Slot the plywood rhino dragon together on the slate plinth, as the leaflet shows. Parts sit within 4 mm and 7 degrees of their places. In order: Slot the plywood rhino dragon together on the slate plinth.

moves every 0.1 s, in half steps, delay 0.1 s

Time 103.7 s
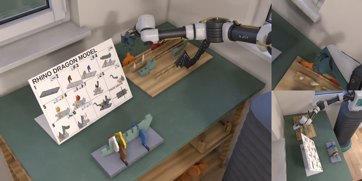C544 R499760593500600500431500573007t515531624i515563626m507544574r491540566l479539559e596703555

R507520499
R505522496
R505518496
R503510497
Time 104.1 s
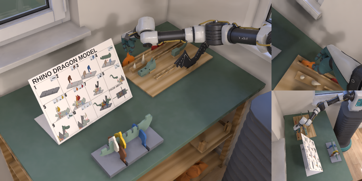C544 R500764593500600499432501573007t515531624i515563626m507544574r491540566l479539559e595706553

hold
hold
hold
R506496498t500505500i501494500
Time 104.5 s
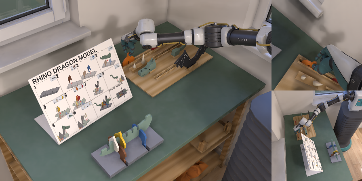C544 R500766593500600499432501573007t515531624i515563626m507544574r491540566l479539559e595708552

hold
Ri501494500
Rt500504500i501494500
Rt500504500i501494500
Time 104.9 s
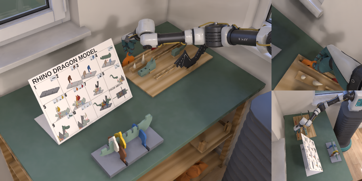C544 R500766593500600500432501573000t515536624i516556626m506544574r491540566l479539559e595708552

Rt500502499i500496498
R503496497i500497498m500500498r500501498l500500499
Rm500500497l500500498
Rr500500498
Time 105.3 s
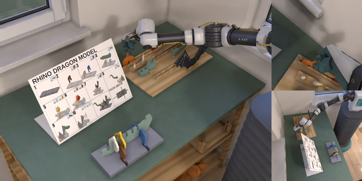C544 R500766593500600499432501573000t515535624i516555626m506544573r491541565l479539559e595708552

hold
hold
R503486497m500500499r499500499l500500499
R503478497
R503466497
